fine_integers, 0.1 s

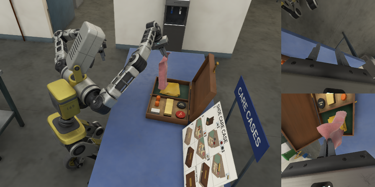R 585 -164 296, 29 -38 -88, -54 69 -48, 3. L 364 245 163, 16 -11 -98, 57 82 0, 50. Base. Camera -337 -977 1037, 50 56 -66, 77 -64 3
58499,-16393,29575,-9380,27437,-6986,252,36394,24538,16314,8738,28207,-853,4989,0,0,0

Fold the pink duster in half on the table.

58505,-16409,29575,-9363,27438,-6990,0,36391,24537,16314,8739,28207,-853,4989,0,1,3
